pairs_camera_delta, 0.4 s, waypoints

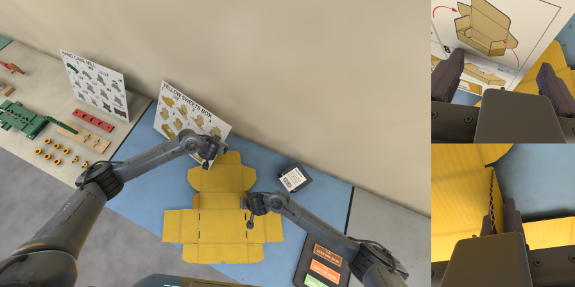R 152 298 866, -8 29 95, 100 6 6, 7. L 2 -1 823, 13 -10 99, 87 48 -7, 94. Base. Camera 944, 0 -36 -93

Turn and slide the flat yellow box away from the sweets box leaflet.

R: position x=-2 y=+5 z=+3 rotation rx=-1.8 ry=+0.2 rz=+1.0 grip=-7 | L: position x=+5 y=-6 z=+3 rotation rx=-1.0 ry=+0.5 rz=+1.4 grip=+1 | base forward=+0 left=+0 turn_left=+0.0
